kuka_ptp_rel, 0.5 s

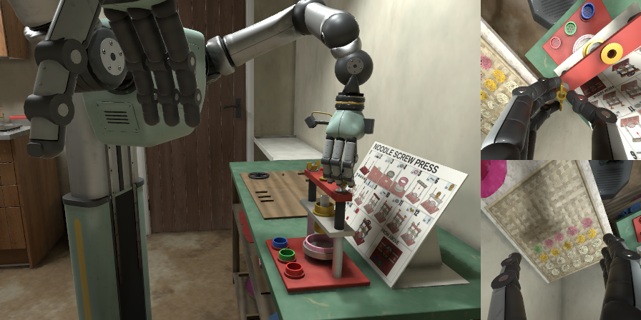R joints 5 138 -10 102 -73 46 13, 376 -547 439, 0 0 -100, 0 100 0, 126, tips 0 -75 145, 23 74 147, 0 74 147, -23 74 147. L joints 115 12 -113 95 -65 25 66, 517 0 256, -4 -9 -100, 31 94 -10, 14, tips 0 17 145, 23 -8 146, 0 -14 146, -23 -6 147. Torso joints 749. Base. Camera 556 -786 469, -32 92 -22, 94 33 -1

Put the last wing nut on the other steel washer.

R: PTP_REL {A1 0.04, A2 0.03, A3 0.06, A4 0.08, A5 -0.02, A6 0.00, A7 0.08}
L: PTP_REL {A1 0.93, A2 -3.96, A3 -1.09, A4 -1.40, A5 -2.69, A6 -0.38, A7 0.84}
L: GRIP(0.0)
